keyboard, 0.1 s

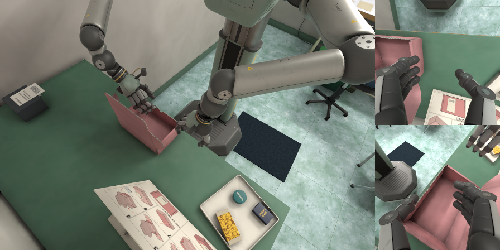R -110 667 537, 67 71 -22, -3 -27 -96, 71, tips 0 -48 145, 23 40 147, 0 40 147, -23 40 147. L 60 663 384, -18 98 10, 74 21 -64, 71, tips 0 45 145, 23 -44 147, 0 -44 146, -23 -44 146. Base. Camera 1577, 6 84 54, 100 -7 0

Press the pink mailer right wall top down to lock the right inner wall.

R> a10 f1 w7 k1 q4 j5 x10 thumb 0 -2 0 index 0 -1 0 L> d24 r2 s19 k1 e1
